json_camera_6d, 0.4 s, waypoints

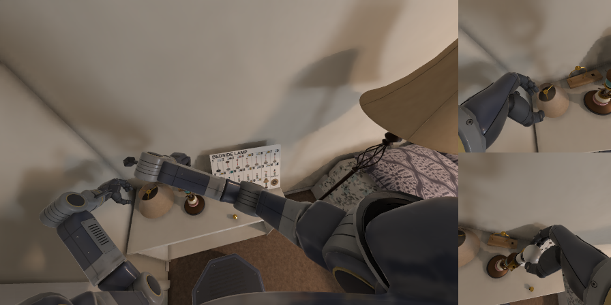R -207 82 641, 0 64 77, 15 -76 63, 38, tips 15 19 125, 24 72 125, 7 72 125, -10 42 56, -22 42 51. L -417 176 631, 19 56 81, 39 71 -59, 44, tips 15 -17 124, 24 -76 126, 6 -77 126, -10 -40 66, -21 -39 59. Base. Camera 922, 0 -64 -77
{"right": {"position": [-0.207, 0.082, 0.641], "rotation": [-0.988, -0.120, 0.098, 0.155, -0.758, 0.633], "gripper": 0.038, "thumb": [0.015, 0.019, 0.125], "index": [0.024, 0.072, 0.125], "middle": [0.007, 0.072, 0.125], "ring": [-0.010, 0.042, 0.056], "little": [-0.022, 0.042, 0.051]}, "left": {"position": [-0.417, 0.176, 0.631], "rotation": [0.900, -0.427, 0.087, 0.392, 0.710, -0.585], "gripper": 0.044, "thumb": [0.015, -0.017, 0.124], "index": [0.024, -0.076, 0.126], "middle": [0.006, -0.077, 0.126], "ring": [-0.010, -0.040, 0.066], "little": [-0.021, -0.039, 0.059]}, "base": [0.000, 0.000, 0.000]}

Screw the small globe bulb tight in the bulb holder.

{"right": {"position": [-0.207, 0.081, 0.641], "rotation": [-0.973, -0.179, 0.147, 0.232, -0.752, 0.617], "gripper": 0.024, "thumb": [0.016, 0.032, 0.123], "index": [0.023, 0.067, 0.124], "middle": [0.006, 0.066, 0.123], "ring": [-0.011, 0.042, 0.056], "little": [-0.021, 0.041, 0.051]}, "left": {"position": [-0.416, 0.176, 0.631], "rotation": [0.900, -0.426, 0.086, 0.392, 0.710, -0.585], "gripper": 0.044, "thumb": [0.014, -0.017, 0.124], "index": [0.024, -0.076, 0.125], "middle": [0.006, -0.076, 0.126], "ring": [-0.010, -0.040, 0.066], "little": [-0.021, -0.040, 0.059]}, "base": [0.000, 0.000, 0.000]}
